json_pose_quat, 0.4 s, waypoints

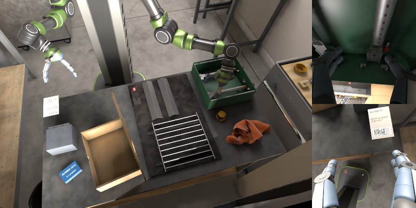R 373 -142 134, 48 13 -87, 26 -97 0, 126, tips 0 -75 146, 12 74 147, -12 74 147. L 363 647 61, 5 -37 -93, 98 21 -3, 100, tips 0 60 145, 12 -58 147, -12 -58 147. Base. Camera 1009 386 982, -50 -2 -86, -5 100 0
{"right": {"position": [0.373, -0.142, 0.134], "rotation": [0.033, -0.958, -0.125, -0.256], "gripper": 0.126, "thumb": [0.000, -0.075, 0.146], "index": [0.012, 0.074, 0.147], "middle": [-0.012, 0.074, 0.147]}, "left": {"position": [0.363, 0.647, 0.061], "rotation": [0.138, 0.613, 0.766, -0.133], "gripper": 0.100, "thumb": [0.000, 0.060, 0.145], "index": [0.012, -0.058, 0.147], "middle": [-0.012, -0.058, 0.147]}, "base": [0.000, 0.000, 0.000]}

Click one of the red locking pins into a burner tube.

{"left": {"position": [0.364, 0.636, 0.040], "thumb": [0.000, 0.059, 0.145], "index": [0.012, -0.057, 0.147]}}
